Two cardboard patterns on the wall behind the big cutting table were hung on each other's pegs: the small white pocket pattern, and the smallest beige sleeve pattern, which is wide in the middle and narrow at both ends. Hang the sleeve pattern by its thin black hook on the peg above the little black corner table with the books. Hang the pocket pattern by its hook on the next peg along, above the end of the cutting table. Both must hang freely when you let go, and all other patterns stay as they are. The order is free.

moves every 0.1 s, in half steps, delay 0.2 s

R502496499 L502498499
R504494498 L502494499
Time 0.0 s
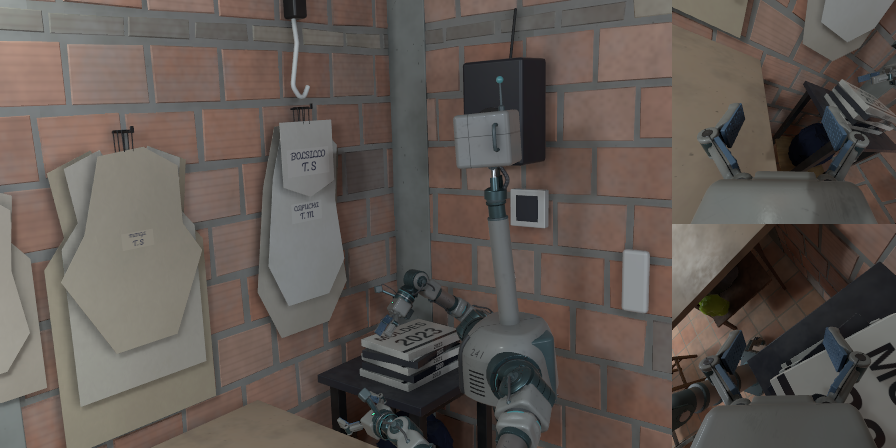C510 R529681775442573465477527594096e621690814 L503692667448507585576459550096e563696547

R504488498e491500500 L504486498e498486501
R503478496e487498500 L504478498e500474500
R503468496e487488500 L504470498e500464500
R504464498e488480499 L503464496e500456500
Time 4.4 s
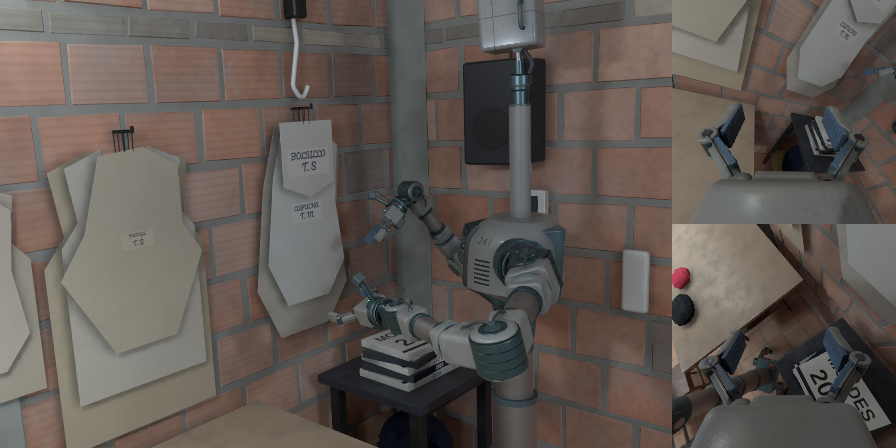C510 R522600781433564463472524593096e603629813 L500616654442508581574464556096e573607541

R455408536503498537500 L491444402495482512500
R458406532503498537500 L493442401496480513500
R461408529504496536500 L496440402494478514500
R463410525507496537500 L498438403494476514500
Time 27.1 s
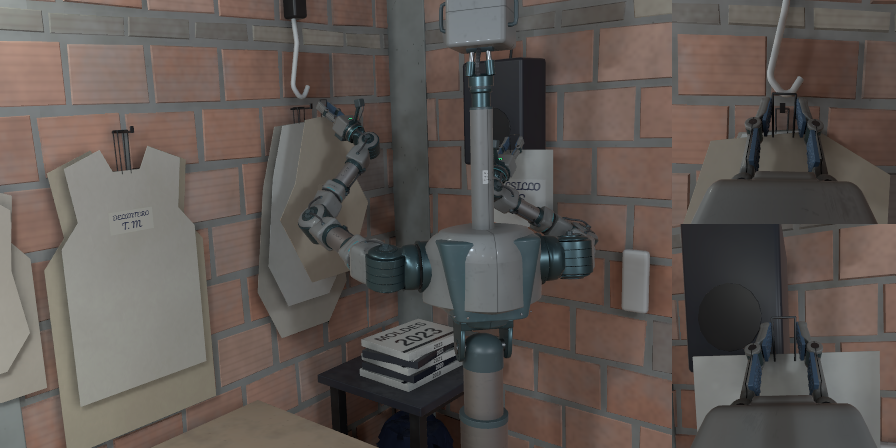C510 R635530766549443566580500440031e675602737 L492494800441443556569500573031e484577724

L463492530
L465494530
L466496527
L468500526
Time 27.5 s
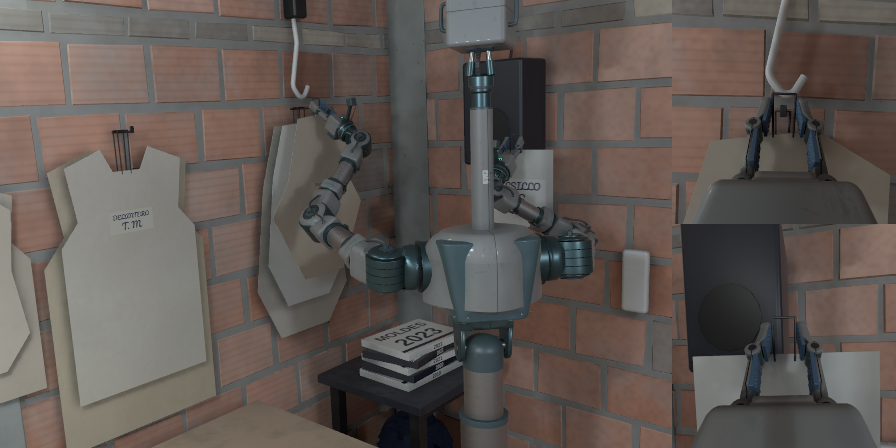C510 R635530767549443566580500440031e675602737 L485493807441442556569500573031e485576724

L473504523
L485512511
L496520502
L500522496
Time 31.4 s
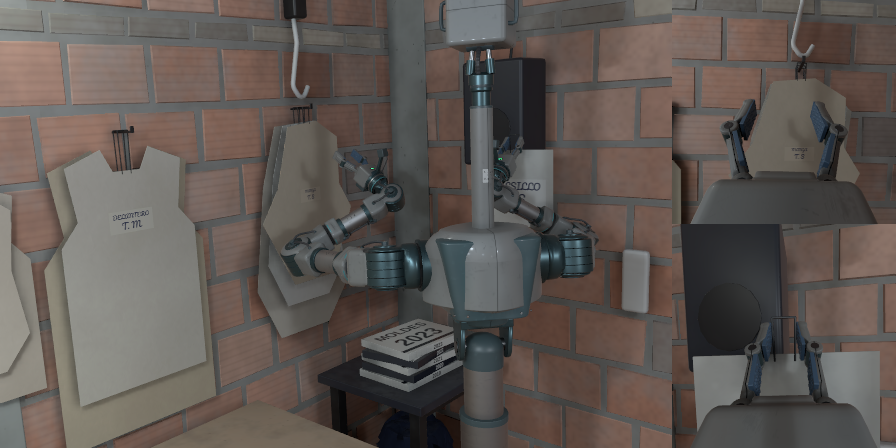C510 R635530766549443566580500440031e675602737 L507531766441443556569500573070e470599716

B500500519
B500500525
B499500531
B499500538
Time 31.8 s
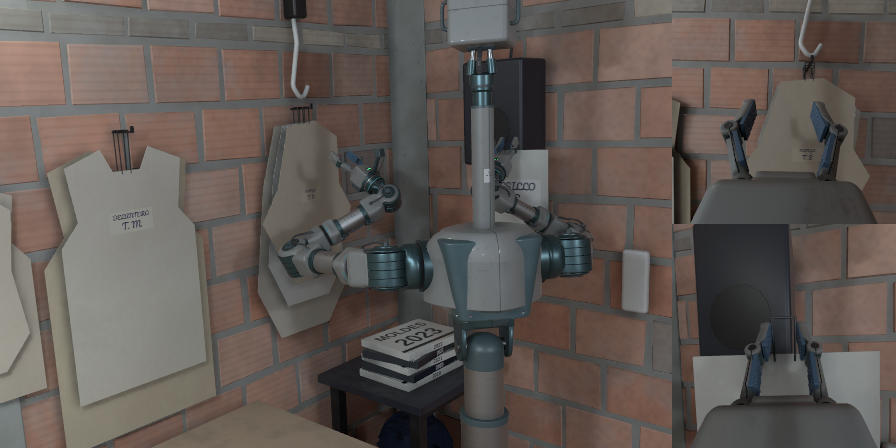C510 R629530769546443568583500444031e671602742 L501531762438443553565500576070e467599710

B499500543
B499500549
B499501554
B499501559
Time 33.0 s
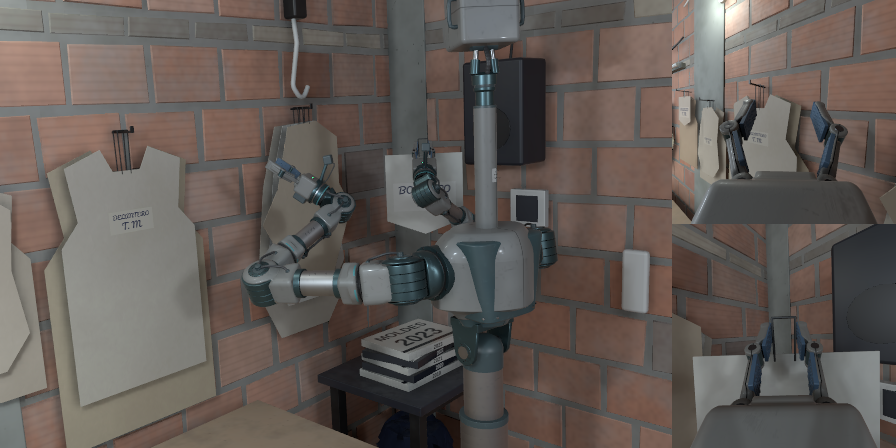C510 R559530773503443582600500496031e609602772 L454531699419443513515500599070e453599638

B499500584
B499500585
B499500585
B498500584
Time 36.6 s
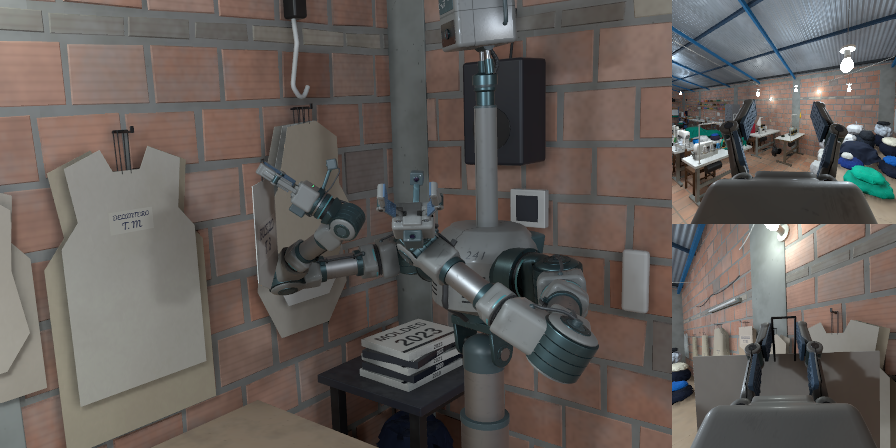C510 R460530622418443503503500600031e461602672 L534531517488443419401500515070e596599516

B501498555
B501498545
B501499535
B501499524
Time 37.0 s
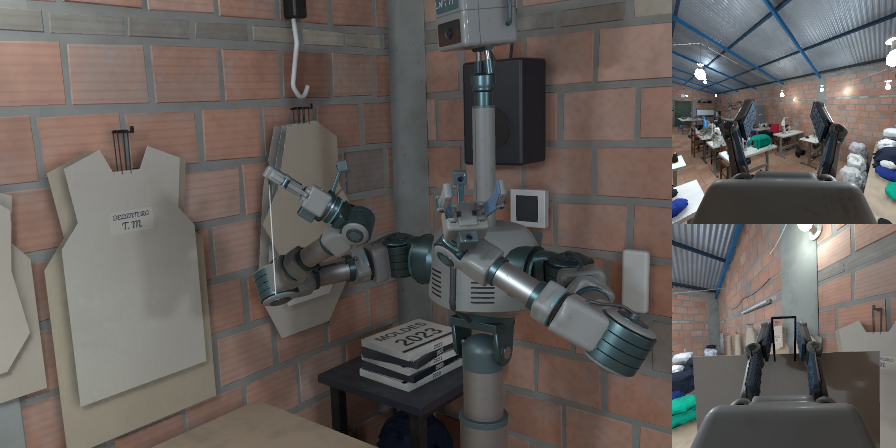C510 R466530601419443489486500599031e458602651 L557531511502443418400500498070e617599520

B500500511
hold
hold
hold
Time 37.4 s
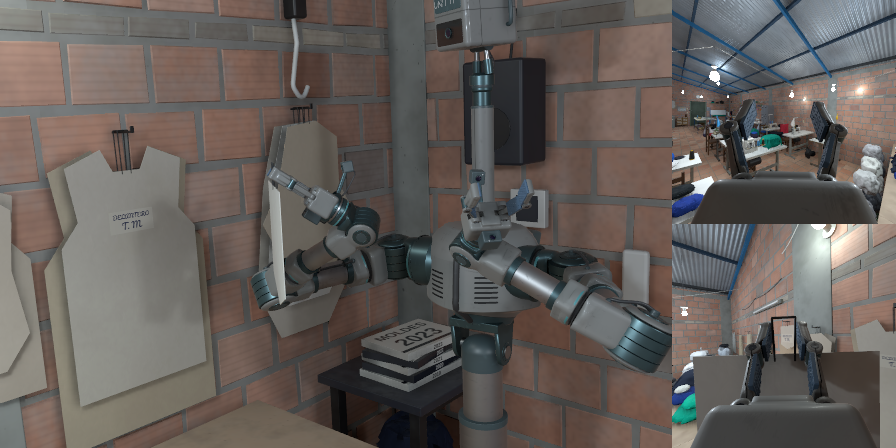C510 R468530596419443485482500598031e458602645 L562531509505443418400500493070e623599522

hold
hold
R486492518500504500500
R469488535500510500500
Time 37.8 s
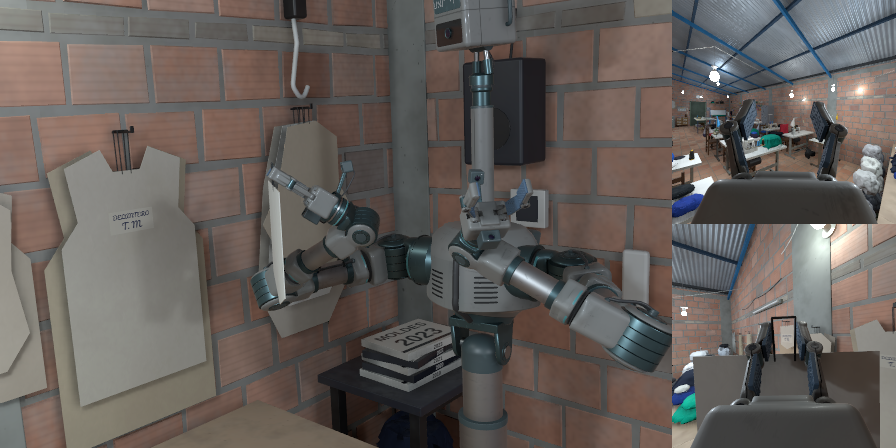C510 R467530597419443485482500598031e458602645 L562531510505443418400500493070e622599522

R449484550500516500500
R435480564500520500500
R427476574500522500500
R424474575498522499500
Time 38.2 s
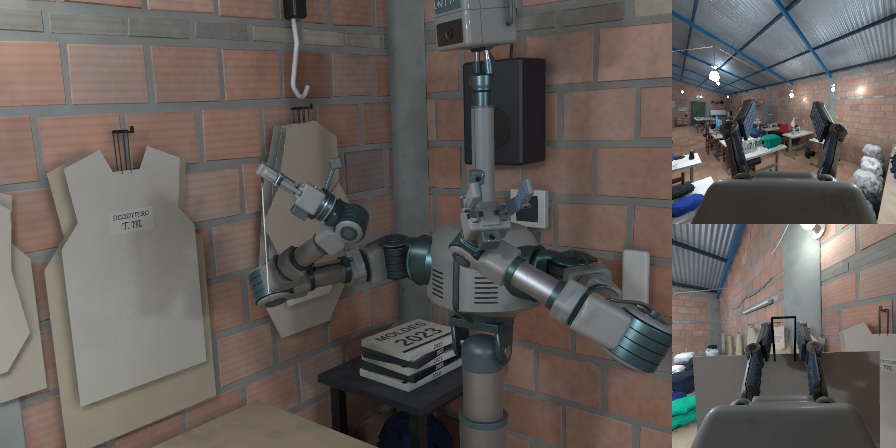C510 R457527606418443494493500600031e454601655 L562531510505443418400500493070e623599522

R421476576498524499500
R424476575500524500500
R426476576500524500500
R427476574500522500500
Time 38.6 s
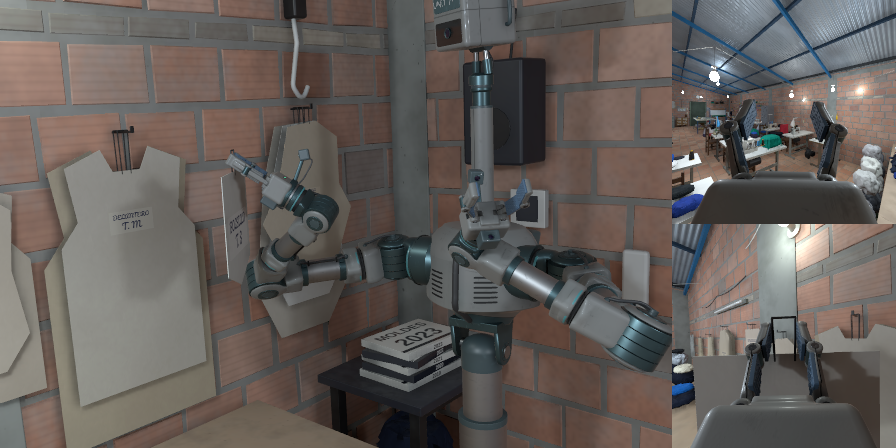C510 R440522622418443508510500599031e450600671 L562531510505442418400500494070e623599522

R427476572500522500500e497490559
R427474574500524500500e499484560
R427474572500524500500e501488550
R427474572500524500500e502494538
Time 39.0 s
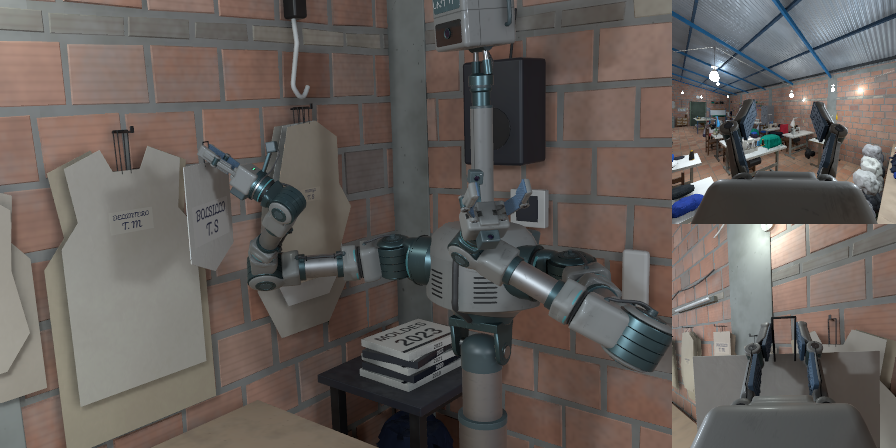C510 R423517637421443523528500596031e450598685 L562531510505442418400500493070e623599522

R427476572500522500500
R427474572500522500500
R430474571500522500500
R431476569502522501500
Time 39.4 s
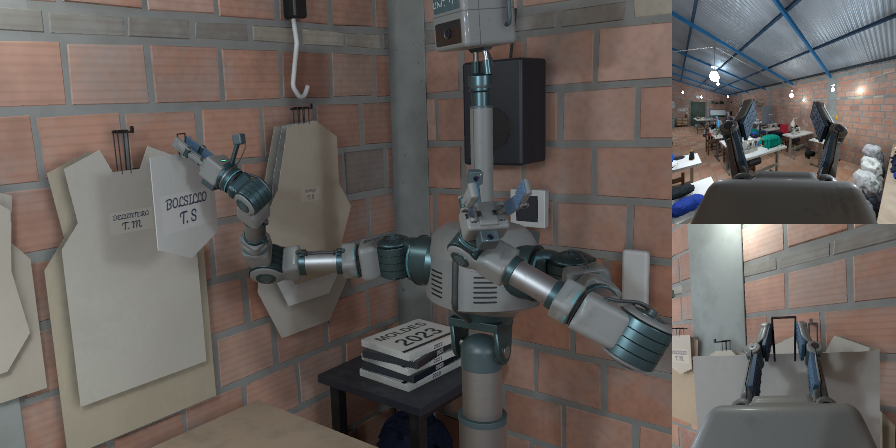C510 R406512653426443536544500590031e450596693 L562531510505442418400500493070e622599522

R430474571502524501500
R431474567500524500500
R438476561500520500500
R446480552500516500500
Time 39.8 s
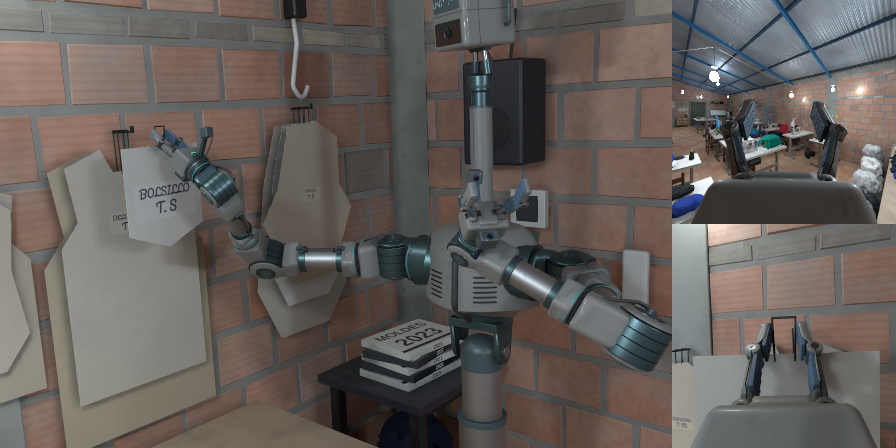C510 R389507669434443549560500580031e450593694 L562531510505442418400500493070e623599522

R463484539500512500500
R480486522500508500500
R494490508
R504494502
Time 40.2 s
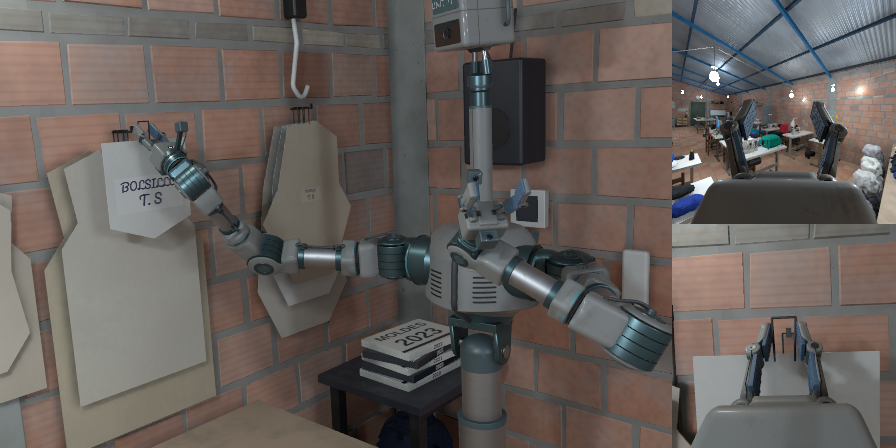C510 R379505678440443556568500574031e450590692 L561531510505442418400500493070e623599522

hold
hold
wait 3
R507494499
R509494495
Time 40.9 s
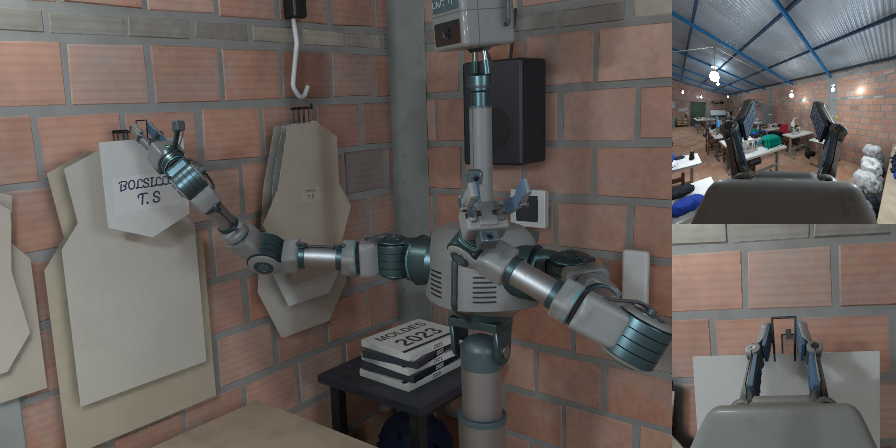C510 R378504679440443556568500574031e450590691 L562531510505442418400500493070e623599522

R510494496
hold
hold
hold
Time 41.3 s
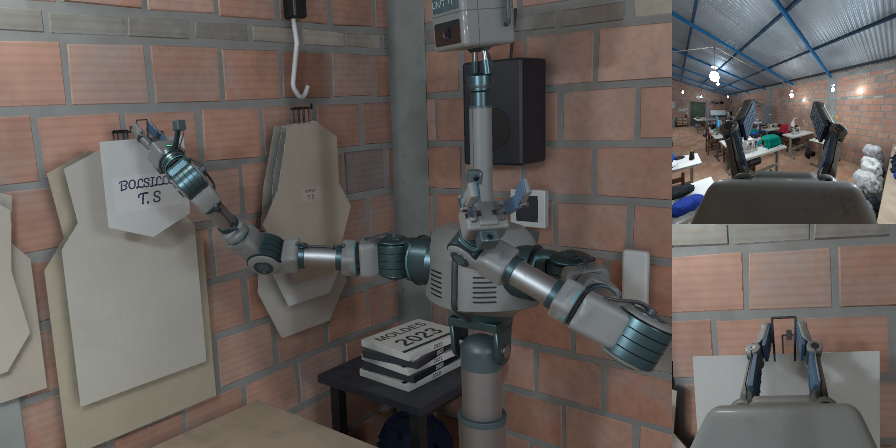C510 R379504678440443556568500574031e450590691 L562531510505443418400500493070e623599522

R492496519502502501500
R482496534
R474496541
R469496544
R468494541
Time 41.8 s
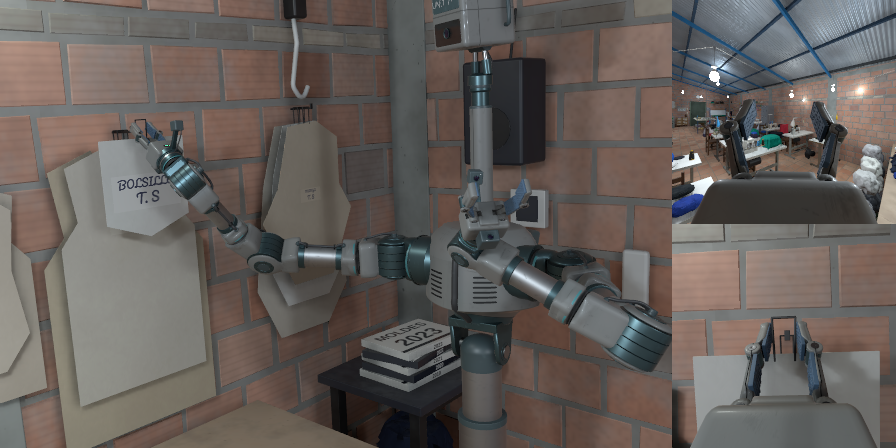C510 R376504682440442556568500573031e450589693 L562531510505443418400500493070e623599522

R470496537
R471498534
R474500531
R485508520
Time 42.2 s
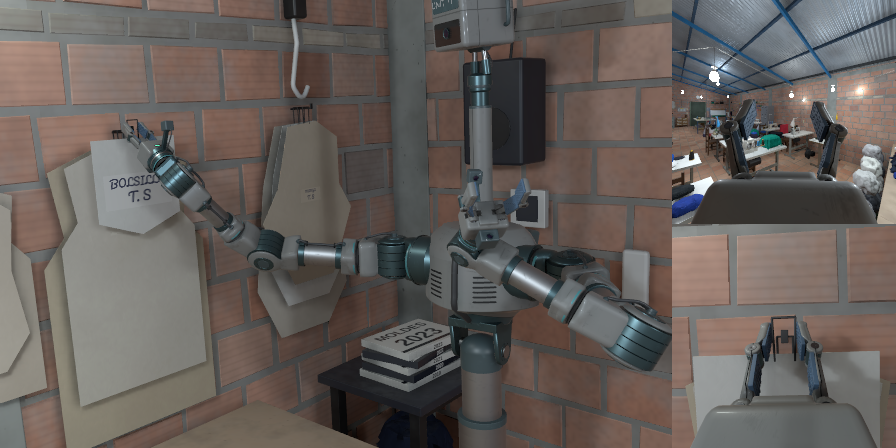C510 R368504691440442556568500573031e451587693 L562531510505442418400500493070e623599522

R497518507
R503522503
R506518502
R506510500
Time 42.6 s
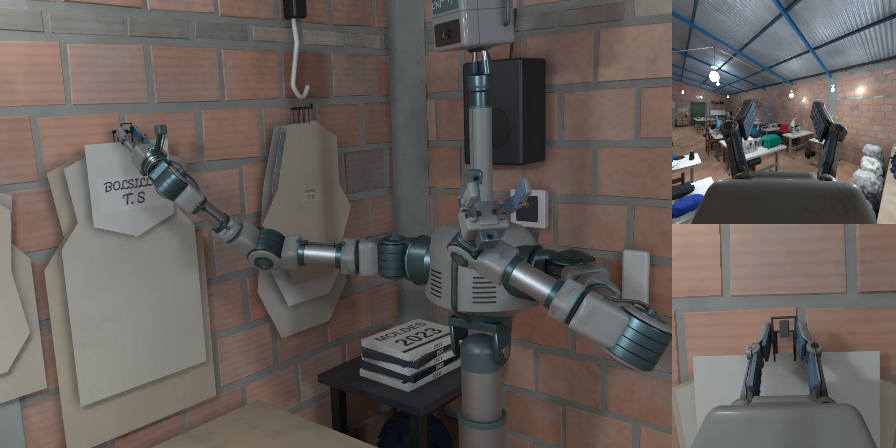C510 R364507695440442556568500573031e451589695 L562531510505442418400500493070e623599522

hold
hold
R506496500
hold
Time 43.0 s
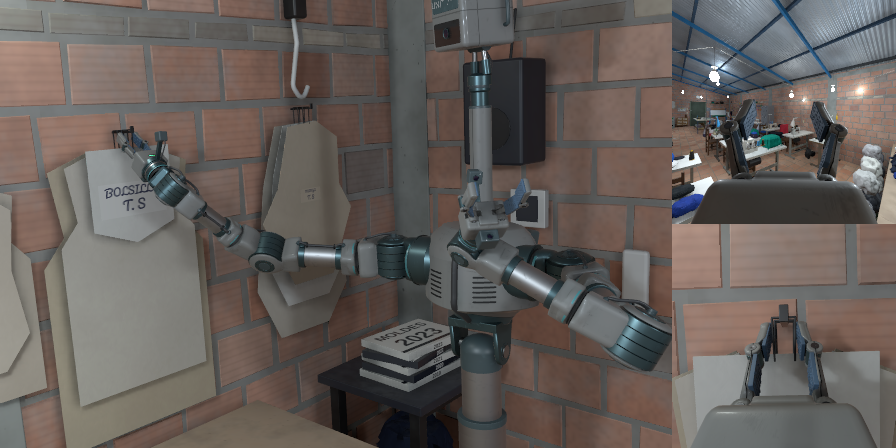C510 R364510695440442556568500573031e451590696 L562531510505442418400500493070e623599522

hold
hold
hold
R506496500500500500539
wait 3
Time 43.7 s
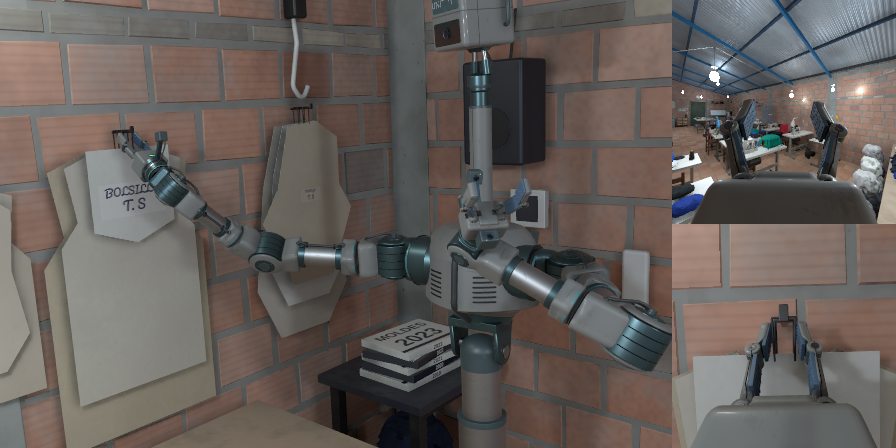C510 R364510695440442556568500573040e451590696 L562531510505442418400500493070e623599522

hold
hold
R513502495e503502508
R523512486
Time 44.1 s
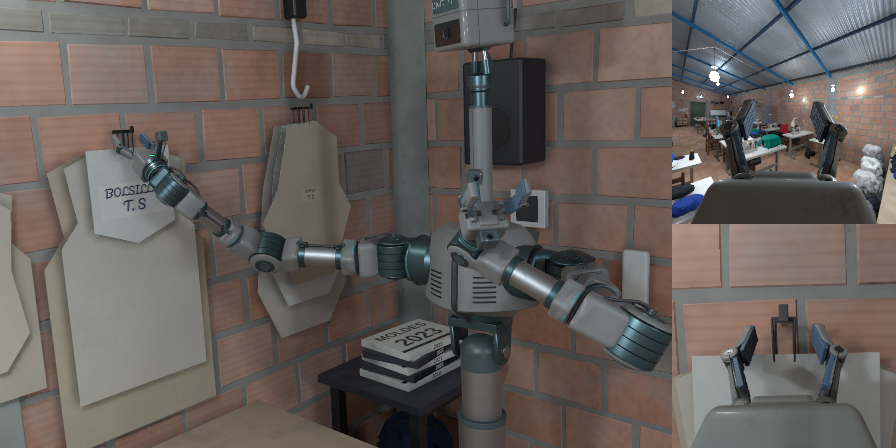C510 R364510695440442556568500573070e451590696 L562531510505442418400500493070e623599522

R537524474
R547536463
R558542454
R566546454
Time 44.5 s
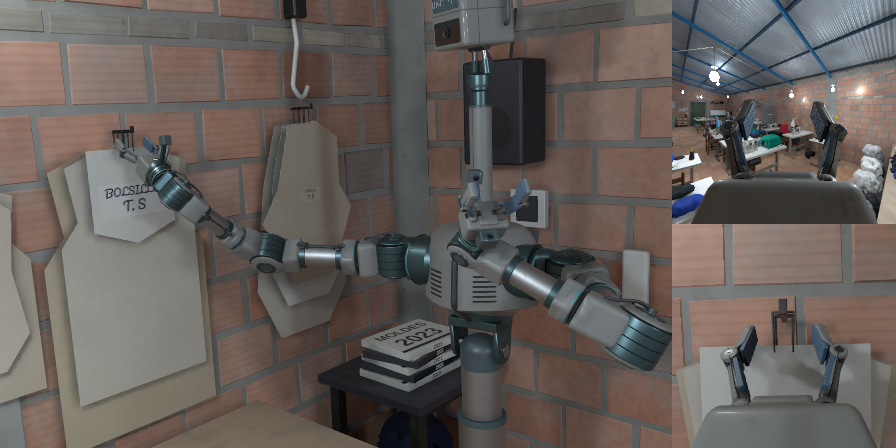C510 R369515690440442556568500573070e452594701 L562531510505442418400500493070e623599522

R574546452
R576544456
R576542458
R567538463
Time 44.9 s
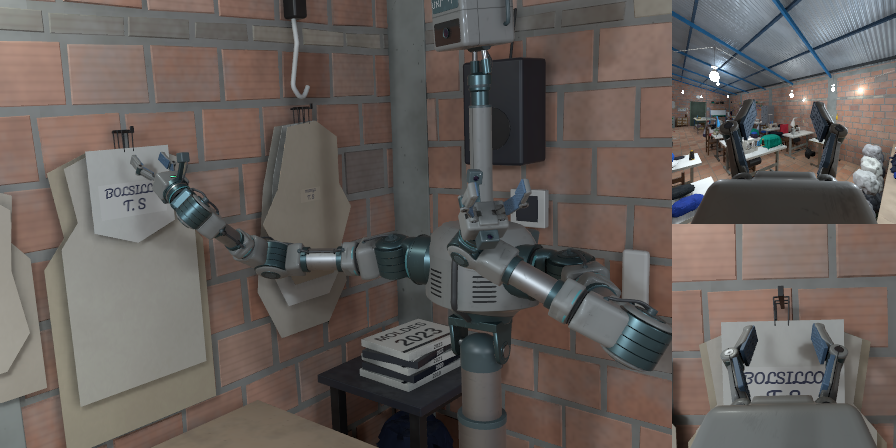C510 R383526680440442555568499574070e454599707 L562531510505442418400500493070e623599522

R553530470
R539518479
R524508488
R512502496
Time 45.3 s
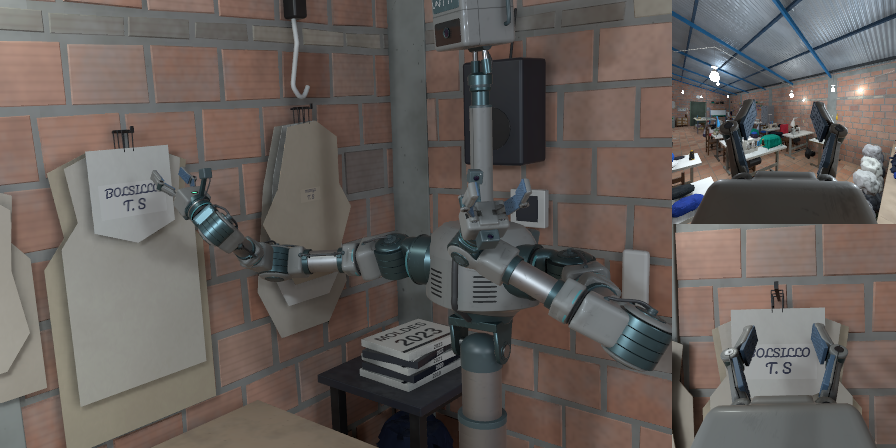C510 R395534672440442555568499573070e454601708 L562531510505443418400500493070e623599522

R506498500
hold
hold
hold
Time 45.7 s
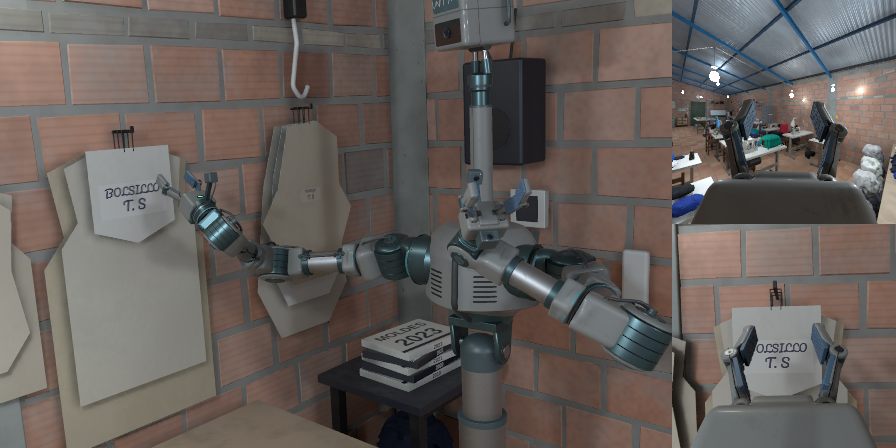C510 R397535671440442556568499573070e454602708 L562531510505442418400500493070e623599522

hold
hold
hold
hold
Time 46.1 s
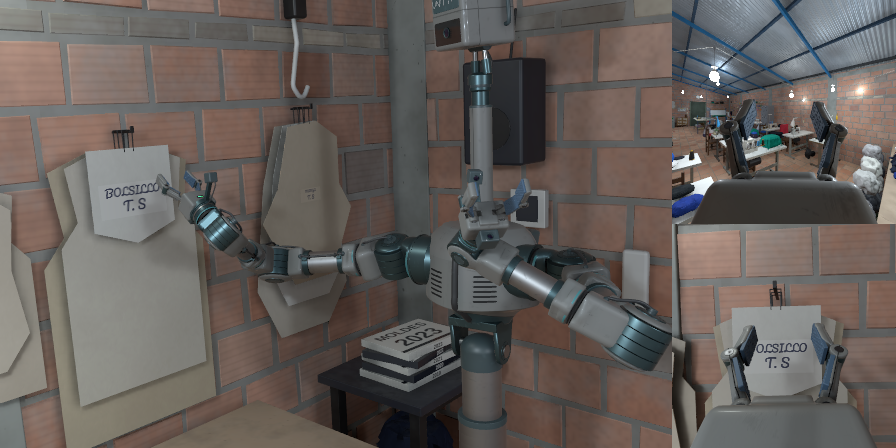C510 R397535671440442556568500573070e454602708 L562531510505442418400500493070e623599522

hold
hold
hold
hold
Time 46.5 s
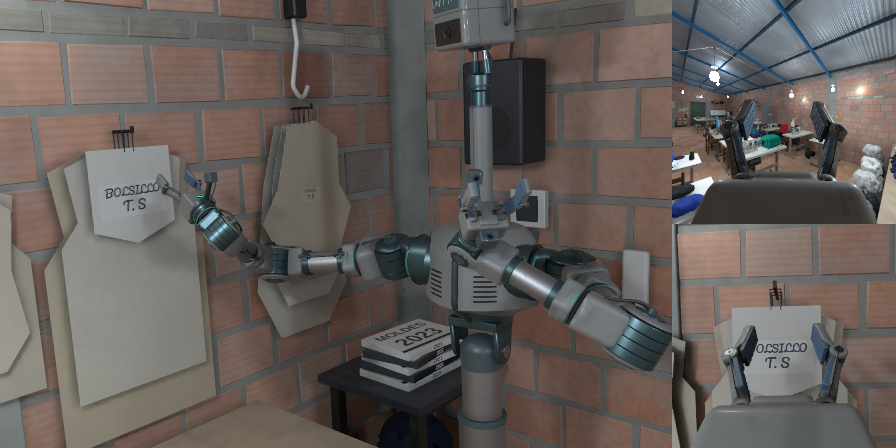C510 R397535671440442556568500573070e454602708 L562531510505442418400500493070e623599522

done
